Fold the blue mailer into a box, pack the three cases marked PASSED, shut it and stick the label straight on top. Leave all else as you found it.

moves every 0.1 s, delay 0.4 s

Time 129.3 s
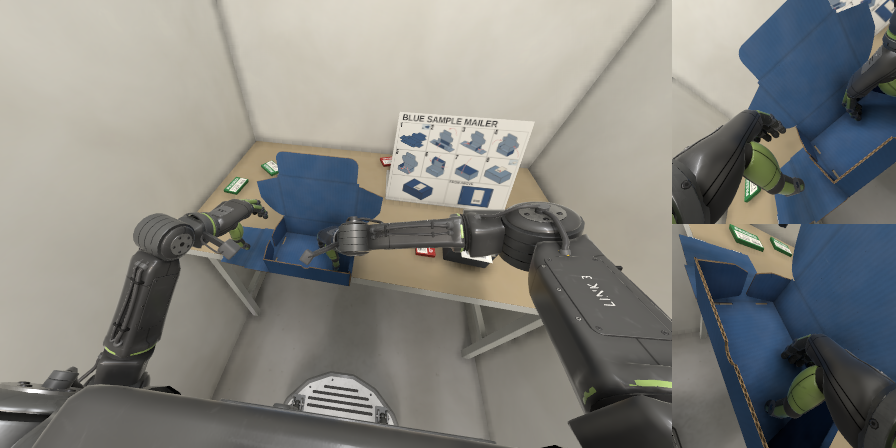C549 R498641341500600500457500590069t515504624i521588626m503588625r488590622l472592608e580570300 L449613342511595529465531411076t515499624i521408625m504408625r487407622l473406607e409620253 E507549

Rt500501500i501503500m501503501
Ri501504499m502503501
Ri501505499m502504501
L497501501500502500500t500497500i500501500m500501500r500503500l500503501
Rt500502501 L491503500501505500500t500489500i500506500m500503500
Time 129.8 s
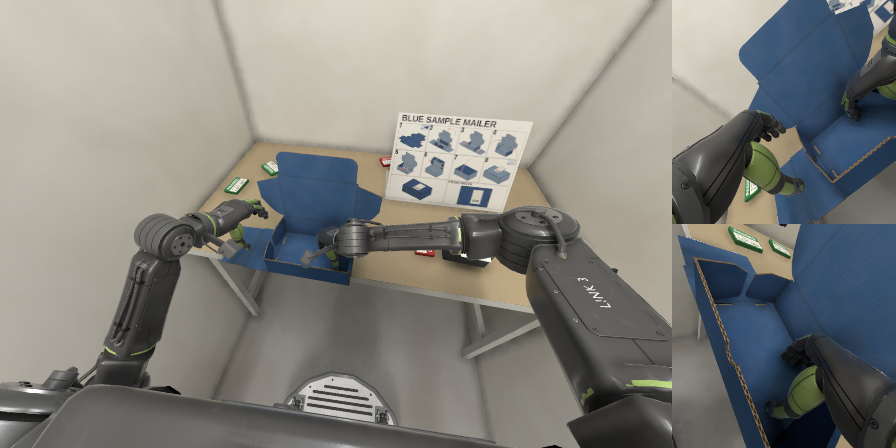C549 R498642342499600501457499590069t515503624i521587626m503587625r488590622l472592608e579571301 L449613342511595529465531411076t515499624i521408625m504408625r487407622l473406607e408620254 E507549

Rt500503501m502505502 L483505497501510499500t500496500i500502500m500501500l500502501
Ri500501501m502506502 L476508495501515499500t500487500i500507500m500505500
L470509495501518499500t500503500i500499500m500501500e476485483
Rt500504500m501507502 L468509495501518499500e480485487
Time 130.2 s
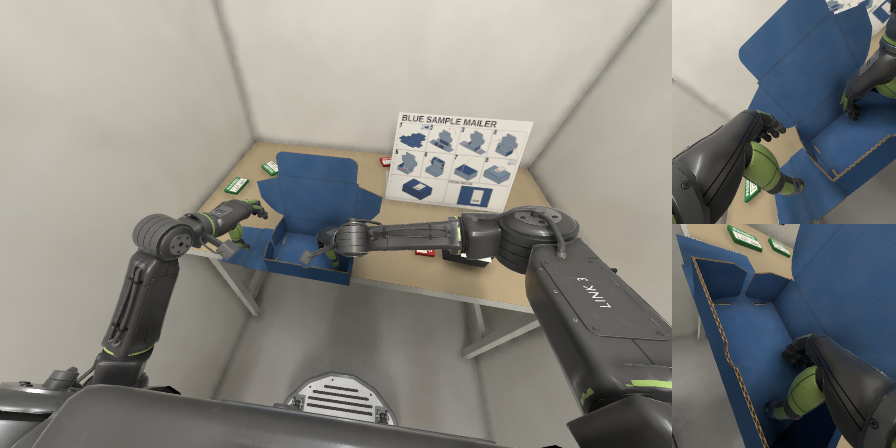C549 R498642342500600501457499590071t515503624i521591625m504587624r488590622l472592608e579570301 L448613342512595529462531413072t515496624i521409625m504408625r488409622l473408608e407619252 E507549

Ri500499500m501506502 L471510495502518499500e486489491
Rm500501501 L477514496503517497500
Rt501508501i500496500m500498501 L483519498505515494500
Rt501509501 L490524500508513491500
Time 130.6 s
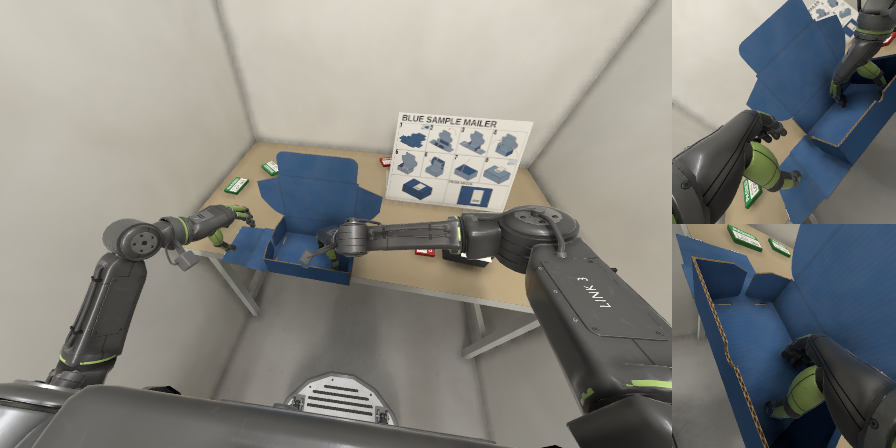C549 R498642342500600501457499590072t515503624i521591626m505589625r488590622l472592608e579570301 L436617340520594526443533425065t515492625i521412625m504411625r488410622l473409608e397613245 E507549

Rt501507501 L496529501509511490500t500501500
Rt501506501m500499501 L499534502507509492500
L501536505505506495500
L503536510503503498500
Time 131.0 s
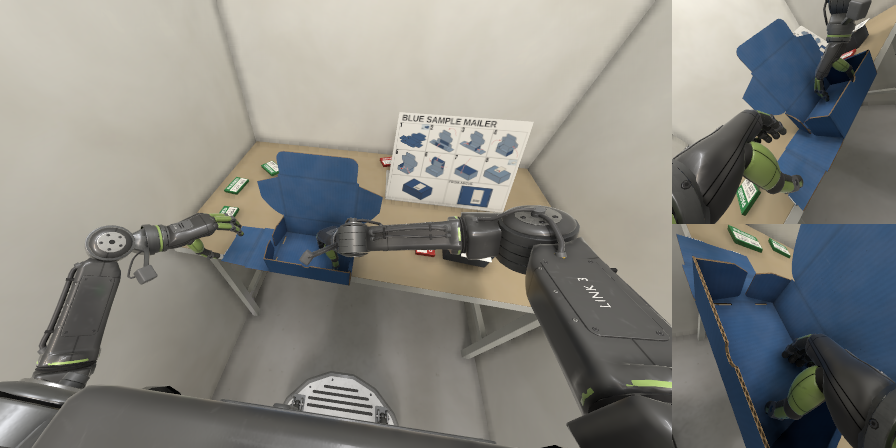C549 R498642342500600501457499590072t514502624i521591625m504589624r488590622l472592608e580570301 L428624338534590528431544443069t515495625i521411625m504411625r488410622l473409608e398614242 E507549

Rt501508500 L505527515
Rt501510500i500496500 L506513520
Rt501511500 L506496519499500501500
Rt501510501 L505480514498500502500t498498500
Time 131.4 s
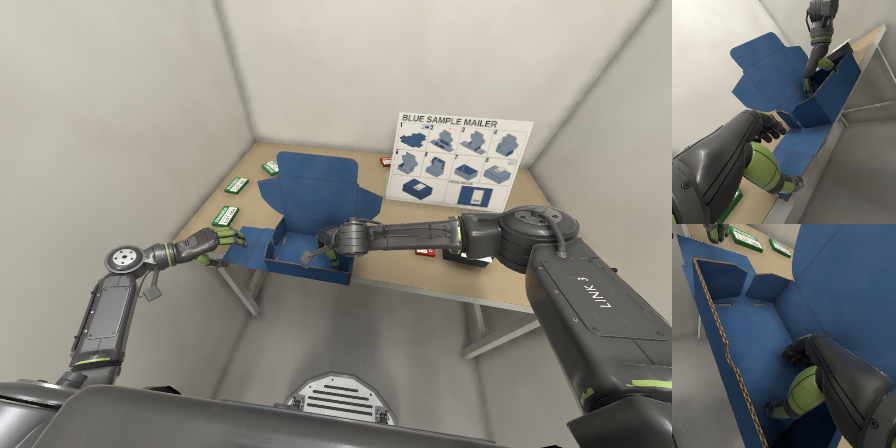C549 R498642342500600501457499590072t514502624i520590625m504588624r488590622l472592608e580570301 L429639340545584531431555453070t515496625i521411625m504411625r488410622l473409608e405619245 E507549

Rt500507501 L508466508497500504500
Rt500505501i501498501 L514456504496500506500t496493500
Rm501499501 L522452501496500507500t495492500
Rt501503500i501500500 L530453499496501507500t495491500
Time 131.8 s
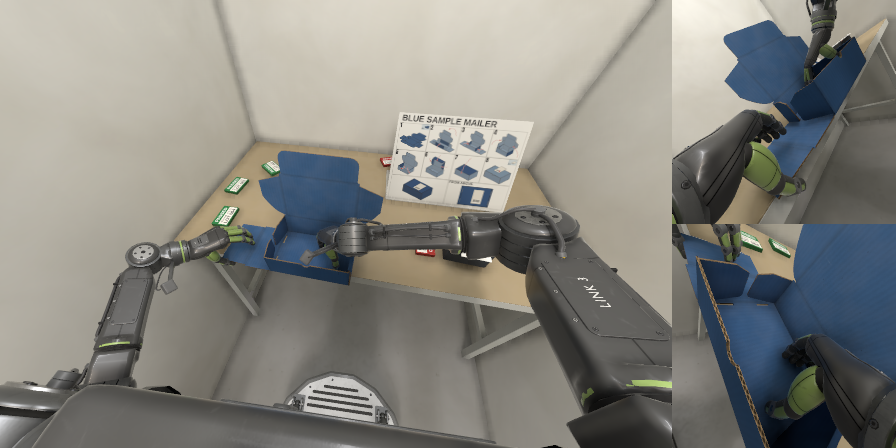C549 R498642342500600501457499590071t515503624i520590625m503589624r488590622l472592608e580570301 L431639347544585529430553452075t518501624i521411625m504411625r488410622l473409608e405618251 E507549

Ri501499500 L537459497496501507500t494492501
Rt501505500i501498500 L542465495497500505500t495493501
Rt500504501i501499501 L545473493498500503500
L547481492
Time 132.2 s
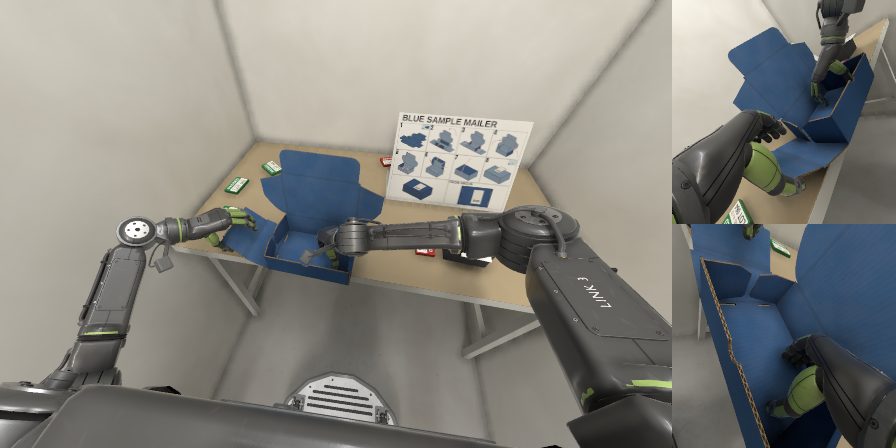C549 R498642342500600501457499590070t515504625i520589625m503589625r488590622l472592608e580570301 L439621346536590524425543450072t517498624i521411625m504411625r488410622l473409608e399613255 E507549

Rt500503500i501500500 L538488493t501498500
L520495497t502499500
Rt500507500i500498500m500499500 L497501502t503500500
Rt500506501 L474507506t504501500e495498492
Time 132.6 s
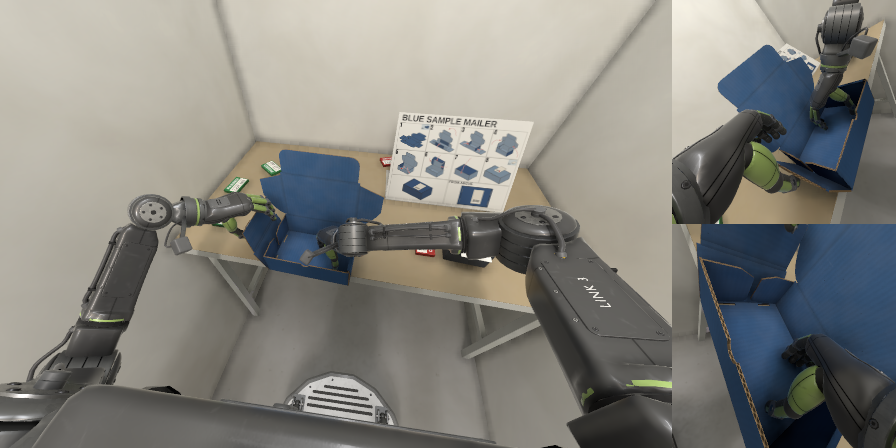C549 R498642342499600501457499590070t515504625i520589626m504589625r488590622l472592608e580570301 L457610343530593521423537448067t511493625i521411625m504411625r488410622l473409608e399611262 E507549

Rt500505501 L459512508500500499500e493498487
Rt500503500i501499500 L454517508501500498500t503502500
Rm501500501 L453516505501499499500
Ri501500500 L452507500500497500500t501502500
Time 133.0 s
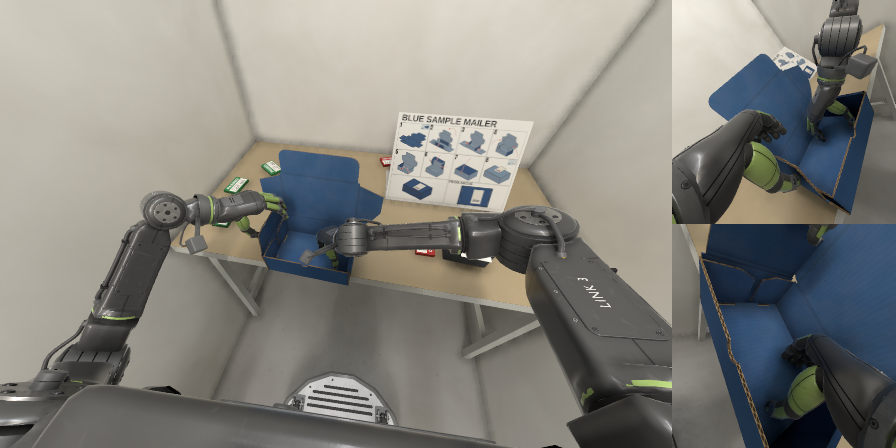C549 R498642342499600501457499590070t515504624i520589625m503589624r488590622l472592608e579570301 L456610343531593521423538448067t513493625i521411625m504411625r488410622l473409608e399611262 E507549

Rt500502500 L457498496499496501500
L466494495499497502500t499501500
L479494497499498502500
L491496499
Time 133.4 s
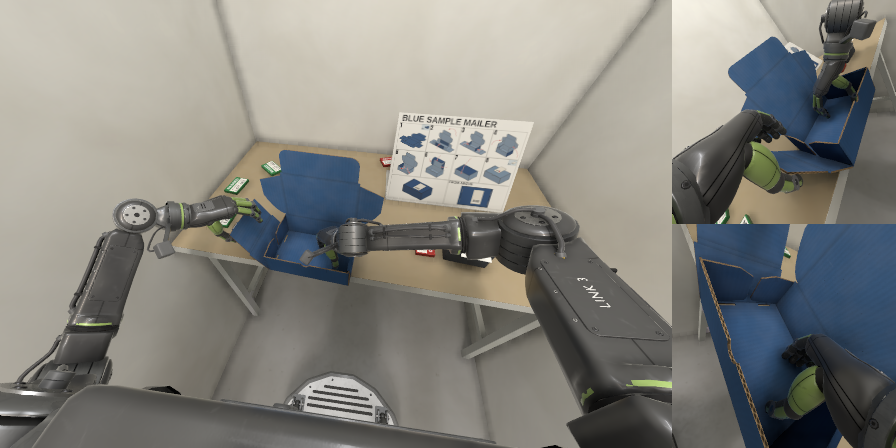C549 R498642342499600501457499590070t515503624i520589625m503589624r488590622l472592608e580571300 L436616345532592523425540447069t516494625i521411625m504411625r488410622l473409608e395610255 E507549

hold
hold
L494504508501500498500t500496500i500505500m500505500r500505500l500504501
L485511515503500495500t500489500i500512500m500512500r500512500l500512501
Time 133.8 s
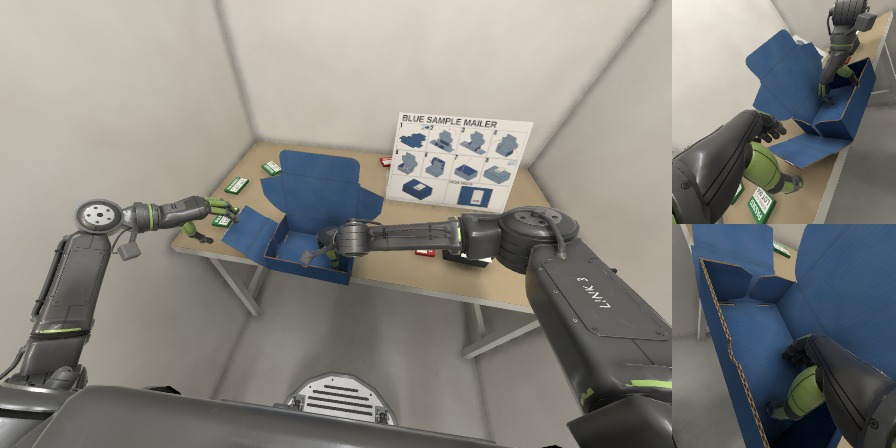C549 R498642342500600501457499590070t515503624i520589625m503589624r488590622l472592608e580571301 L426613344530592523426538445069t515495625i521411625m504411625r488410622l473409608e392607253 E507549

L479522517504498494500t500489500m500512500r500512500
L478531515504496495500t500496500i500501500m500501500r500505500l500504500
L487533510503499498500t501486498i500506499m500503499r500503500l500501499
L498528504501505500500t500499500i500502500m500501500
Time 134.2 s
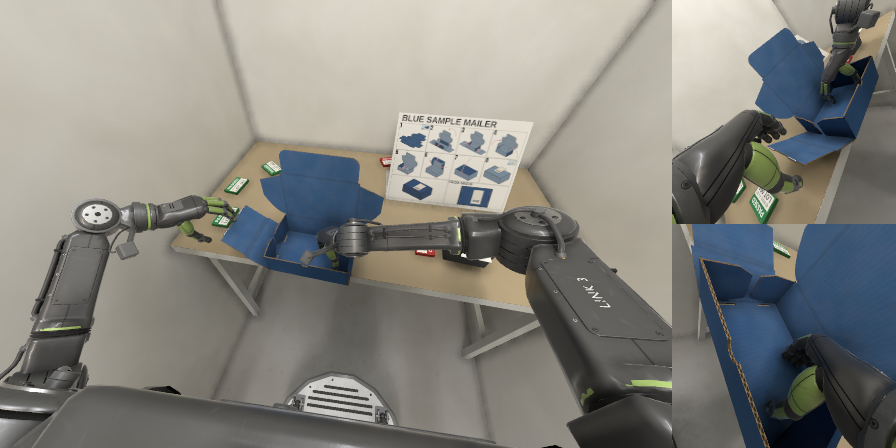C549 R498642342499600501457499590071t515504624i520589625m504589624r488590622l472592608e579571301 L422615347533591525427542445061t515492625i521416625m504415625r488415622l473414610e393608255 E507549

L510519502500511500500t501487498i500510499m500506499
L518510501500516500500t500504501i501500501m500502501
L522502501500519501500
L522495501500520501500i501495501
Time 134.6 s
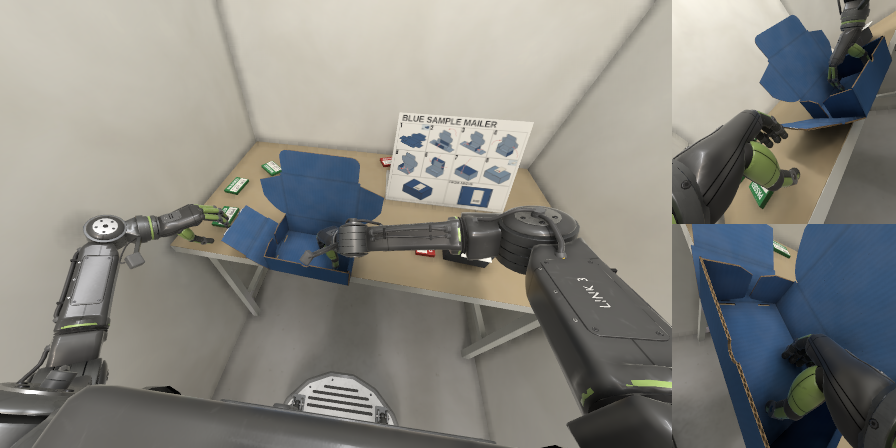C549 R498642342500600501457499590071t515504624i520589625m504589624r488590622l472592608e580571301 L417628351538588528429547447042t515479624i520424625m504422625r488422622l473420609e397611257 E507549

L520488502500519500500i500498500
L520485502500519500500
L522486502500519500500
L524489501500519500500m499499500
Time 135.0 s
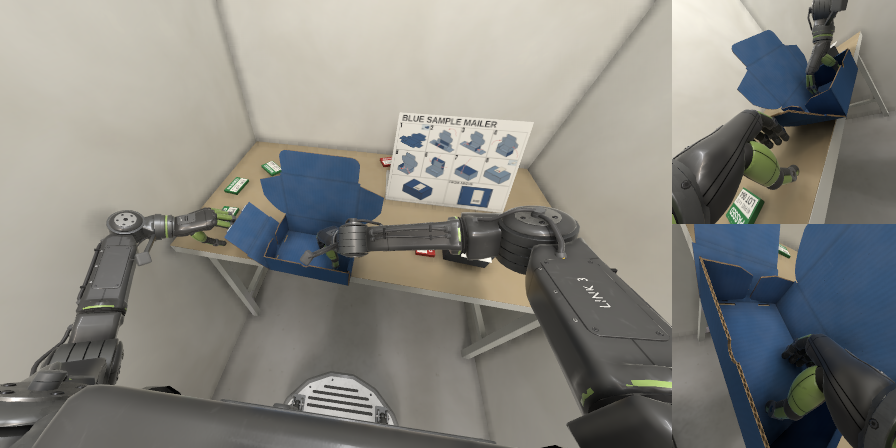C549 R498642342499600501457499590071t515503624i520589625m504589624r488590622l472592608e580571300 L425630351544588518418547468044t515482625i521424626m504424625r488423622l473420609e399609266 E507549

L526490501500519500500
L528490501500519501500
L531489500500518501500e511489523
L535488498500516501500e506488518
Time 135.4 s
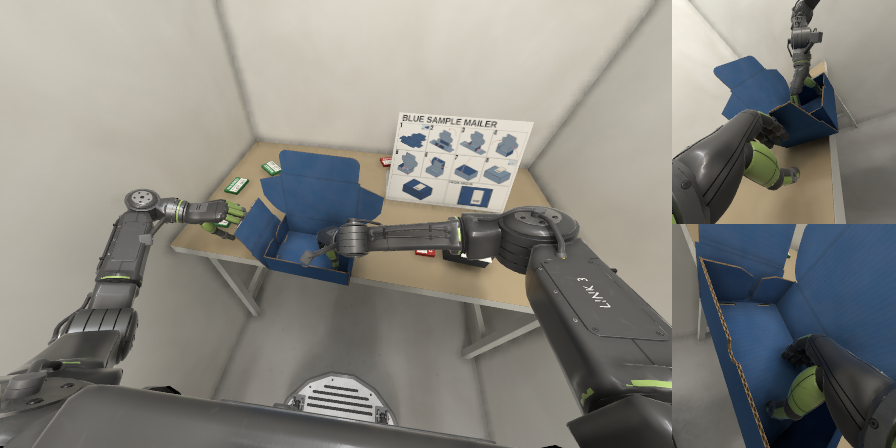C549 R498642342500600501457499590071t515503624i520589625m504589624r488590622l472592608e580571300 L434625351547588505412547492045t515483625i521423626m504424625r488423622l473420609e402604278 E507549

L537491495500511502500m501499500e503493510
L536497493501506503500e506501503
L529507494e508508498
L521515495m500498500
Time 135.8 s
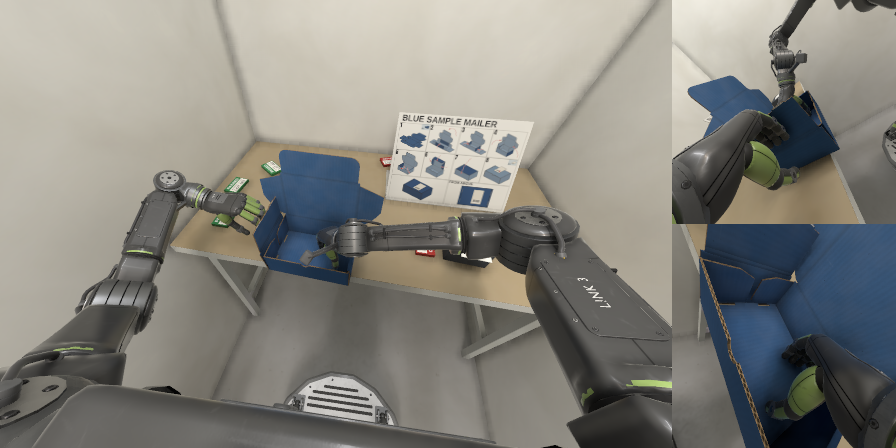C549 R498642342499600501457499590071t515503624i520589625m504589624r488590622l472592608e580570300 L445621350546589494412546513045t515483625i521423626m503424625r488423622l473420609e407601287 E507549

L514519496500500504500i500495500m500498500
L508519497501500509500i500495500m500499500
L502518496500500513500
L497516493499500516500i500500501m500500501
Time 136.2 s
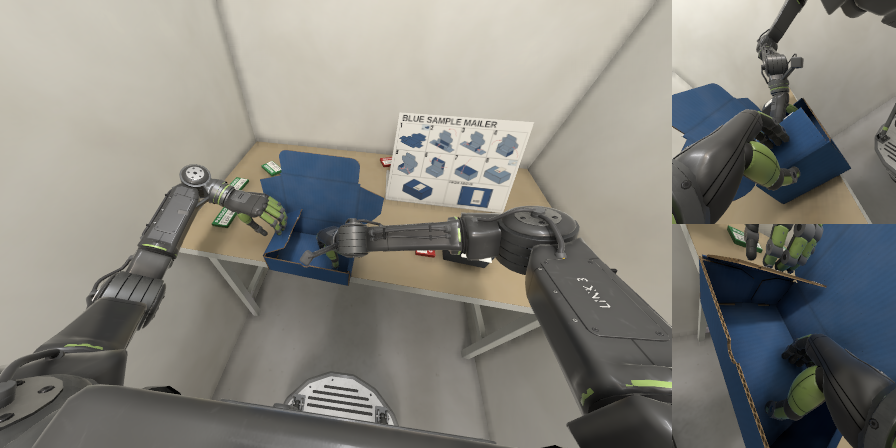C549 R498642342499600501457499590071t515503624i520588625m504589624r488590622l472592608e579571300 L459623347542590491412543521043t515483625i521426625m504423625r488423622l473420609e410601289 E507549

L493514490497500518500i500501500
L491514488497499517500i500502500
L496517489498497515500m500503500
L502519491500496512500m500504500
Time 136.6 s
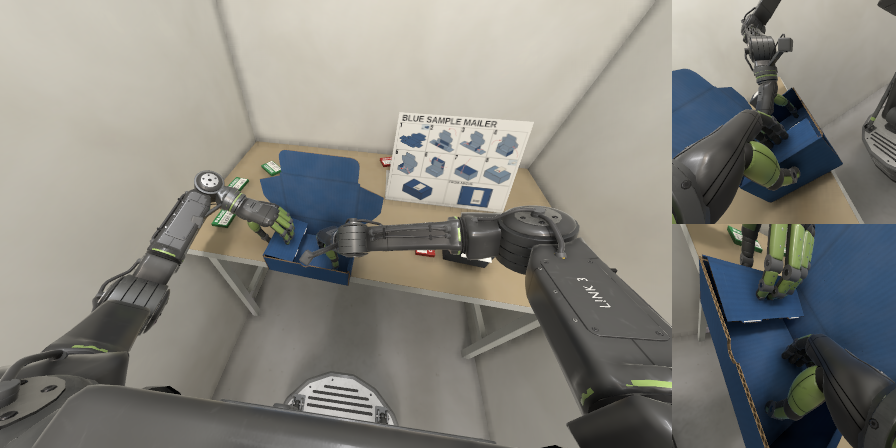C549 R498642342499600501457499590071t515503624i520589625m504589624r488590622l472592608e579571300 L459630345526596490406527521047t515483625i521421625m504421625r488423622l473420609e409602288 E507549

L505517494501497508500i500502500
L505512496502498505500i500501500
L503507498
L501502500500500501500m500502499
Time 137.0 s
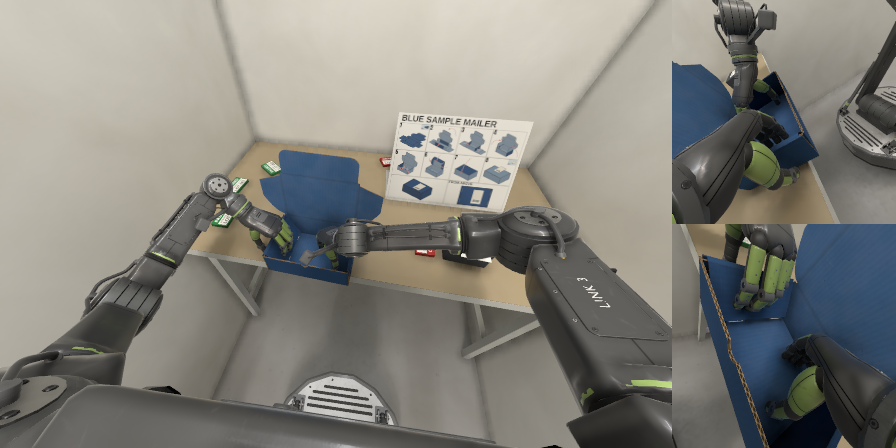C549 R498642342499600501457499590071t515503624i521589625m504589624r488590622l472592608e579571300 L457638341505599488402507517046t515483625i521423625m504422626r488422622l473420609e407602286 E507549

hold
hold
L499500501t500494500i500505500r500505500l500506500
L497500501m500501500
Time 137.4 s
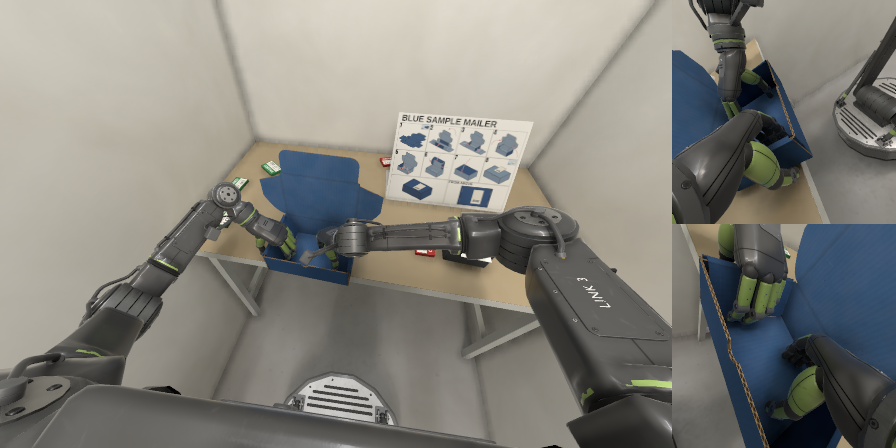C549 R498642342499600501457499590071t515503624i521589625m504589624r488590622l472592608e579571300 L458641340500599490401502516045t515483625i521424625m504423626r488422622l473420609e407603285 E507549

L494499501501500499500i500505500m500500501r500502500l500506500
L493499502501500498500t500495499i500499499m500499500r500499500l500506500
L494499502501500497500t500495500i500499500l500506500
L494499501500499496500t500495500
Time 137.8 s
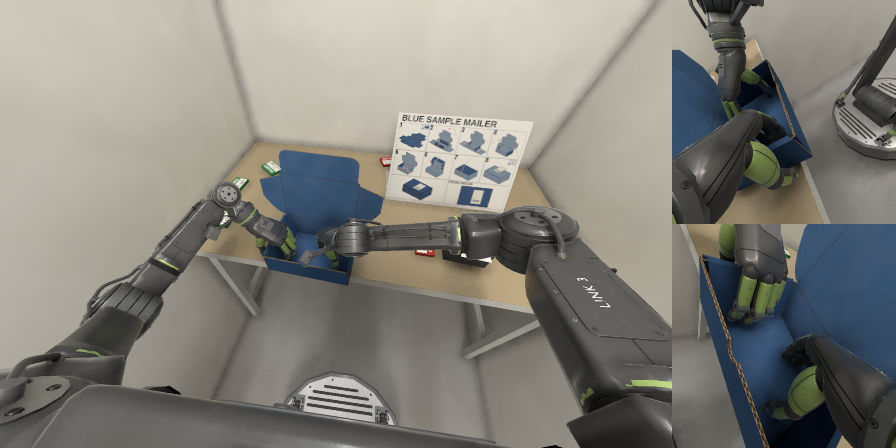C549 R498642342499600501457499590071t515503624i521589625m504589624r488590622l472592608e579571300 L457641340500599490401502516039t515480625i521426626m504424625r487425622l473425609e407603285 E507549

L495499501499499494500l500500501
L495498501499500492500t500495500
L495498501499500491500t499495500l500501500
L496498501499499491500l500500499
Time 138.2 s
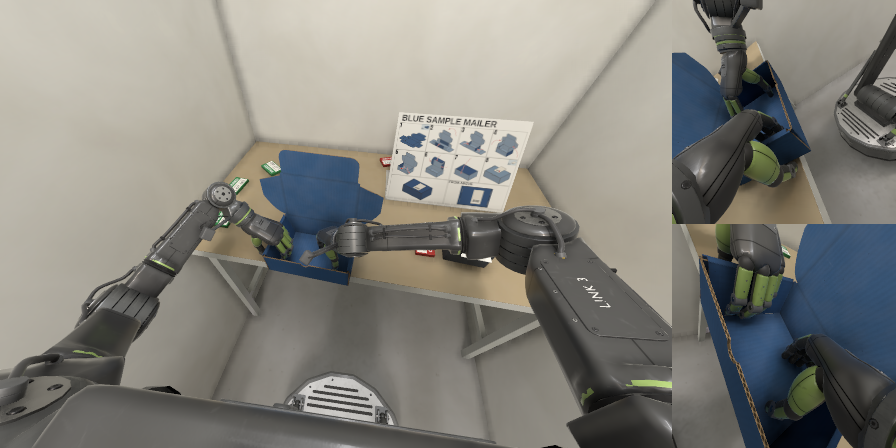C549 R498642342499600501457499590071t515503624i521589625m504589624r488590622l472592608e579571300 L455641340505599491401506516035t515474625i521425626m504423625r487423622l472428609e406603284 E507549

L496498501498499492500t500496499l500499499
L496498501498500493500t500496499
L498499501499500495500t500496500
Lt500498500
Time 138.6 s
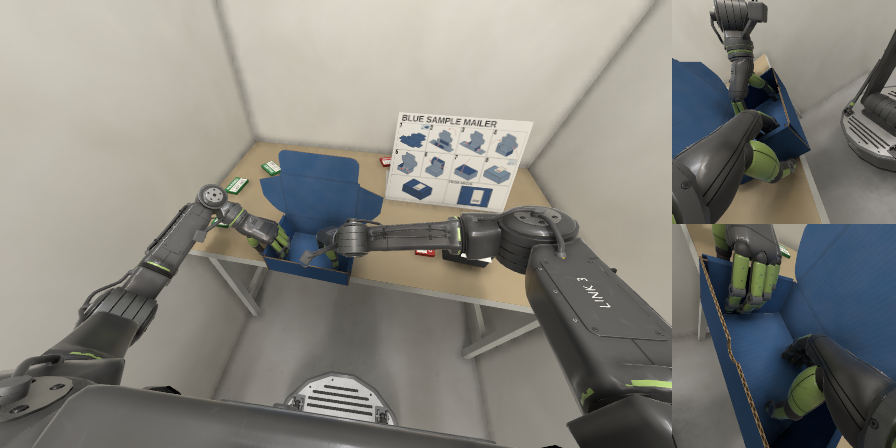C549 R498642342499600501457499590071t515504624i521589625m504589624r488590622l472592608e579571300 L454640340517598489403518516030t515469625i521424626m504423625r487423622l472425609e405604282 E507549

Lt500498500
Lt500497500
Lt500498500
Lt500498500
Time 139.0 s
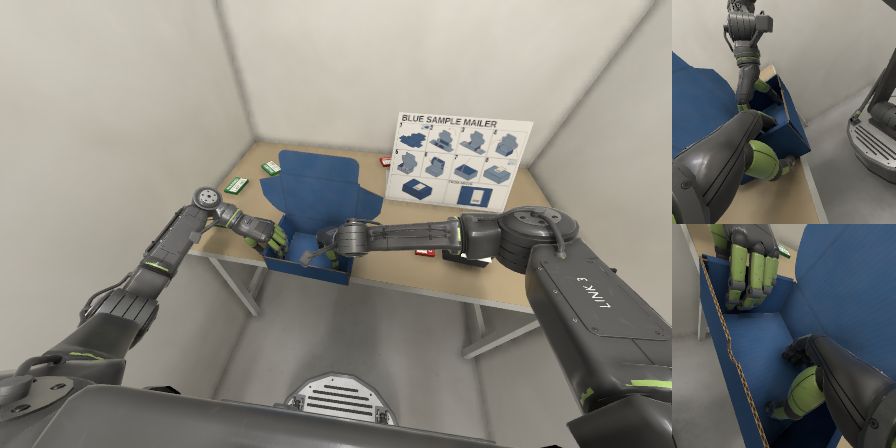C549 R498642342499600501457499590071t515503624i521589625m504589624r488590622l472592608e579571300 L454640341524596487405526516026t515464624i521424626m504422625r487422622l472423609e406605282 E507549

Lt500511500i500506499m500508500r500507499l500504500
L500499500499500503500t500517500i500507499m500509500r500508499l500505501
L501500500498500507500t500515500i500508499m500510500r500509499l500505501
L501502499500500512500t500507500i500507499r500508499l500504500
L501505499502499515500i500506499m500508499r501507499l500503500
L501507499503499514500t500499500r501507499
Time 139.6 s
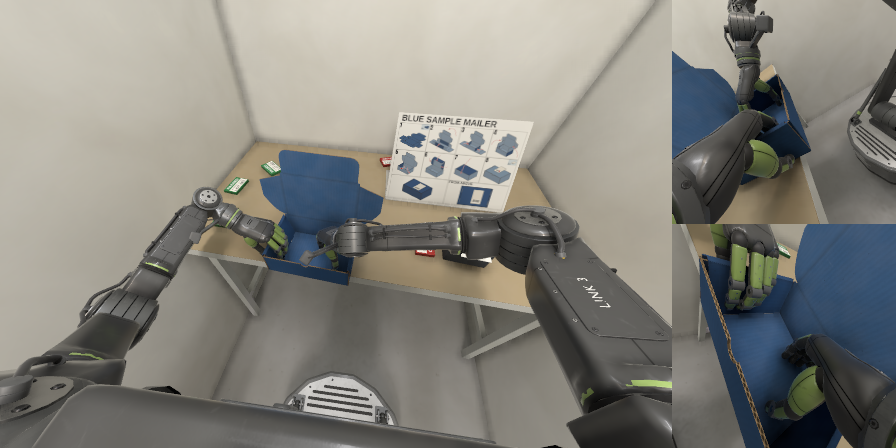C549 R498642342499600501457499590071t515504624i521589625m504589624r488590622l472592608e579571300 L454640341524596487405525516027t515467624i521425626m504424626r487424622l472424609e406604283 E507549

L499507499503499510500m500507498l500499500
L497506499502499506500i499504500l500498500
Li499503500
Lr500504499
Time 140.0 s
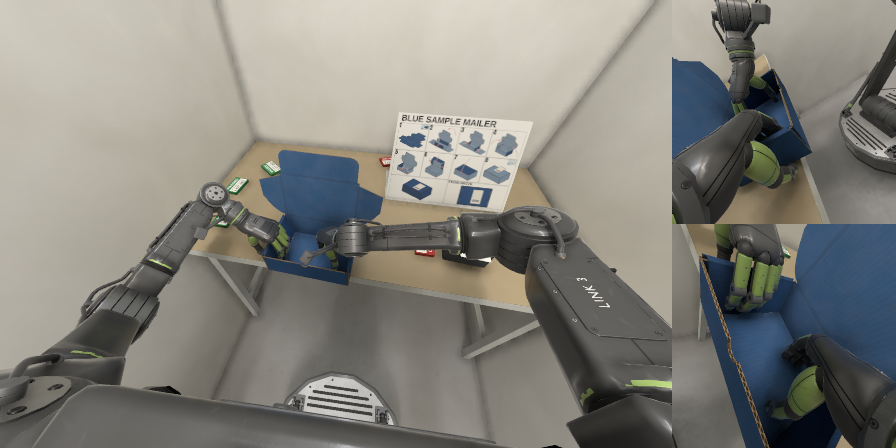C549 R497642342499600501457499590071t515504624i521589625m504589624r488590622l472592608e579571301 L455640340510599488402512516034t515478624i521429625m504428626r487428622l473428609e406603284 E507549

Li500502500m500505499
Lt500495500m500503499r500502500l500505500
Li500501500m500501500r500500501
Lt500495500i500501500m500501500l500505500
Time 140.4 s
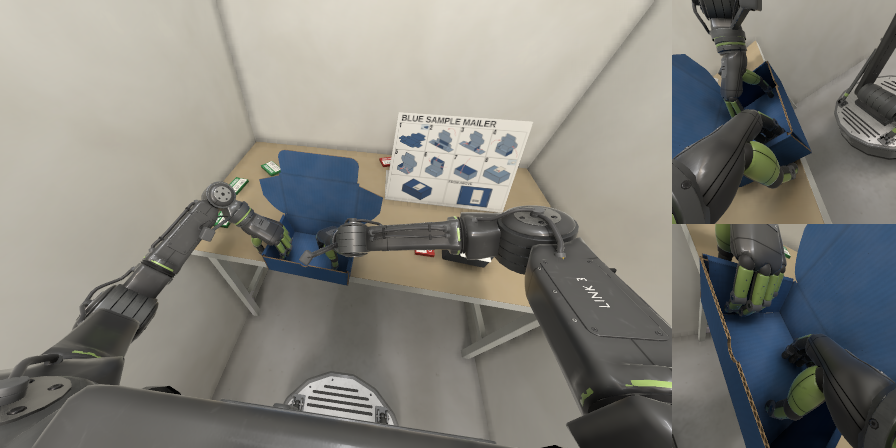C549 R497642342499600501457499590071t515504624i521589625m504590624r488590622l472592608e579571301 L456640340502600492401503516032t515477624i521431625m504430625r488430621l473427609e405603284 E507549

Lt500495500i500501500m500501500l500505500
L495505501499500500500t500496500i500501500m500501500r500501499l500500499
L494505501499500499500t500496500
L494504501498499497500t500496500m500501500
L493503501498499495500t500496500r500501500
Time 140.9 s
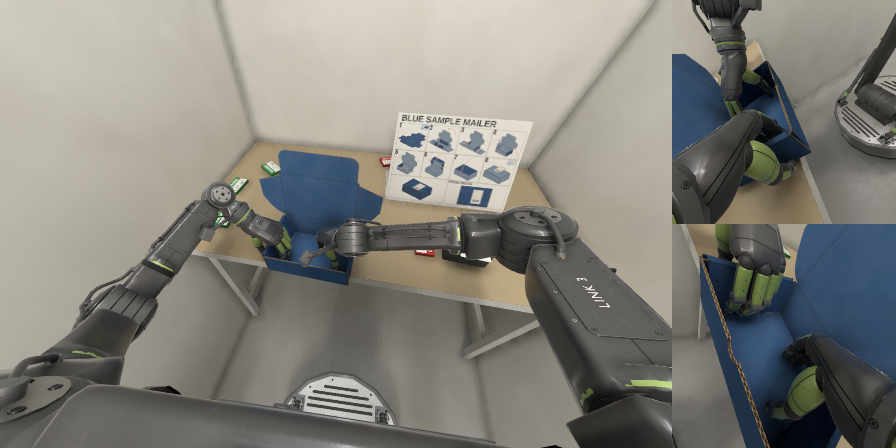C549 R497642342499600501457499590071t515504624i521589625m504590624r488590622l472592608e579571301 L455640340502600492401503516028t515472624i521429626m504428625r488428622l472431610e405603284 E507549

L493502501498499493500t500496500m500502500r500501500l500500501
L493501501498499492500t500496499i500506499m500503499
L493500501498499492500t501485494i500514497m501508498r500504499l500502500
L493500501499499493500t503474488i499521494m501512496r500506498
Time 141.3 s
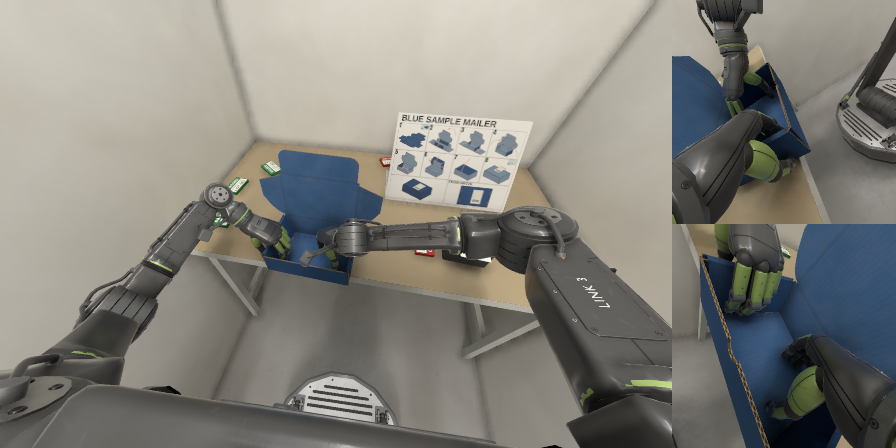C549 R497642342499600501457499590071t515504624i521589625m504590624r488590622l472592608e579571301 L455641340508599491402510516025t515467625i521427626m504426626r487426622l473429609e405604283 E507549

L493499501499499494500t503472486i499523493m501513495r501507498
L495498501499499496500t503475488m500512496l501504500
L496498501499499498500r500505499l501505500
Li500518495m500508498
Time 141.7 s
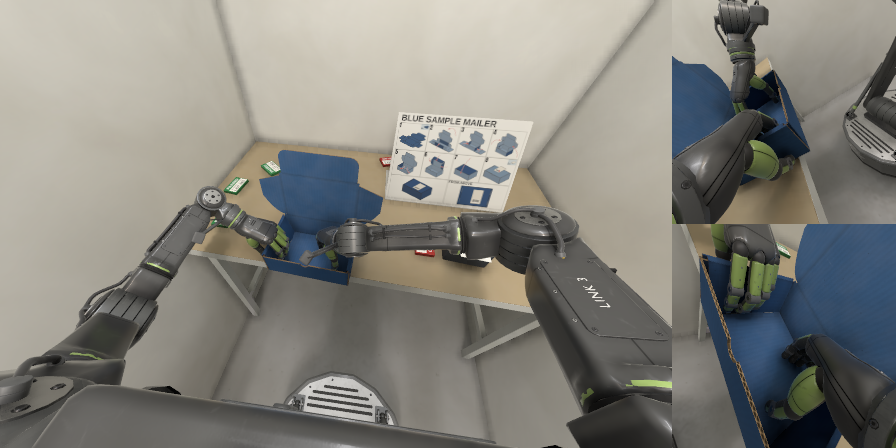C549 R497642341499600501457499590071t515504624i521589625m504589624r488590622l472592608e579571300 L454641340520597488404521516020t515463623i521428626m504427626r487426622l472426609e405605282 E507549

Lt503476489
hold
L496498500t503475488m500508497r501504500l500504500
hold
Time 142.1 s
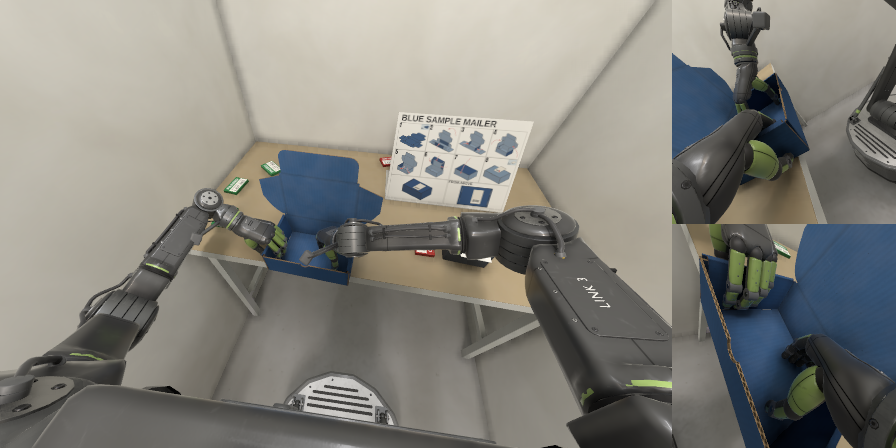C549 R497642342499600501457499590071t515504624i521589625m504589624r488590622l472592608e579571300 L454641340523597488404524516014t515461623i521432625m504431625r487430621l473428609e405605282 E507549

hold
Li499518494r500505499l500504500
Lt502482492i499513496m501506498r500503499l500503500
L498497500498499502500t501495498i500504499m500501499r500501500l500501500
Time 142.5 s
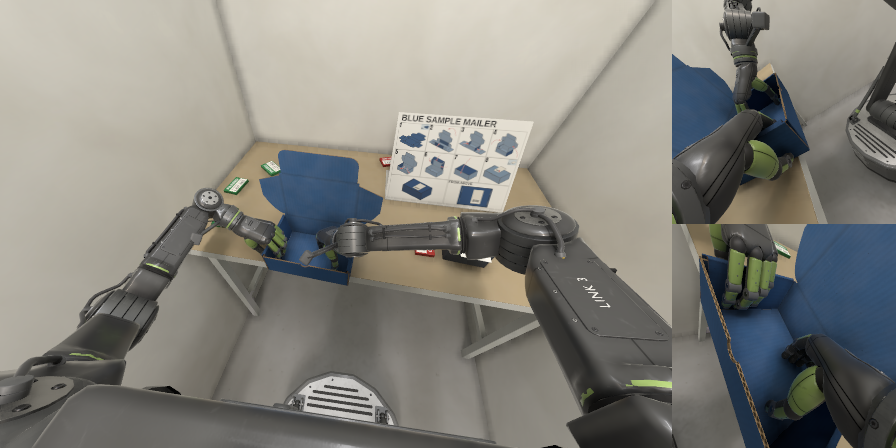C549 R497642342499600501457499590071t515504624i521589625m504589624r488590622l472592608e579571300 L454641340522597488404524516014t515461623i521433625m504431625r488430621l473429609e405605282 E507549

L499497500498499506500t500501500i501498500m500498500r500498500l500498500
L502499500499499511500t500503500i501497500m500497500r500497500l500497500
L504501499502499513500t500502500m500498500l500497500
L504502499503499512500l500499500
